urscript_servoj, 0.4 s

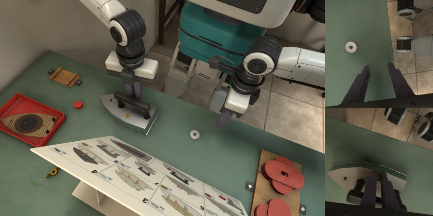R joints 98 36 -104 115 -90 77 -118, 402 -120 55, 4 1 -100, -29 96 0, 10. L joints 98 44 -105 133 -92 80 6, 310 148 54, 0 0 -100, -99 -13 0, 46. Torso joints 316. Base. Camera 666 118 580, -46 -24 -86, -52 85 4
servoj([1.7089, 0.6257, -1.8198, 2.0065, -1.5783, 1.3499, -2.0630]) # right
rq_move(234) # right
servoj([1.7064, 0.7642, -1.8246, 2.3279, -1.6092, 1.3897, 0.1096]) # left
rq_move(164) # left
set_torso([0.316])
set_base([0.000, 0.000, 0.0000])

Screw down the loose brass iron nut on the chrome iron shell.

servoj([1.6991, 0.5939, -1.8075, 1.9917, -1.5844, 1.3838, -1.4419]) # right
rq_move(205) # right
servoj([1.7061, 0.7632, -1.8247, 2.3275, -1.6093, 1.3898, 0.1102]) # left
set_base([0.000, 0.000, -0.0001])
